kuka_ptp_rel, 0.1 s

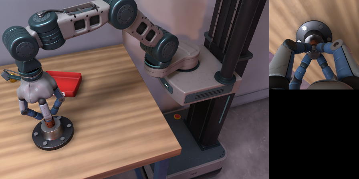R joints -21 3 36 63 0 81 -172, 663 211 110, 0 0 -100, -98 -17 0, 23, tips 0 -21 157, 21 0 157, 0 21 157, -21 0 157. Torso joints 529. Base. Camera 561 798 704, -23 -69 -68, -95 32 0

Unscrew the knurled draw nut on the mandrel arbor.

PTP_REL {A1 -0.17, A2 0.23, A3 0.00, A4 0.00, A5 -0.02, A6 0.00, A7 1.51}
GRIP(8.4)
SET_thumb({thumb_x 0.0, thumb_y -6.0, thumb_z 3.0})
SET_index({index_x 10.0, index_y 0.0, index_z 5.0})
SET_middle({middle_x 0.0, middle_y 10.0, middle_z 5.0})
SET_ring({ring_x -10.0, ring_y 0.0, ring_z 5.0})
